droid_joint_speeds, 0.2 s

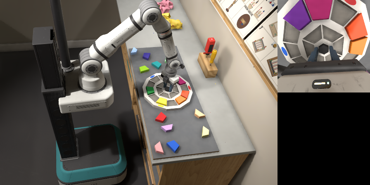R joints -1 43 116 -1 21 -26, 528 9 48, 0 0 -100, 47 -88 0, 39. Torso joints 524. Base. Camera 26 -1119 1311, 18 65 -74, 98 -20 6

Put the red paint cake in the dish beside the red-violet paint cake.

[0.00, -0.04, 0.01, 0.00, 0.04, 0.00, 0.58, 0.000, 0.000, 0.000, 0.00]
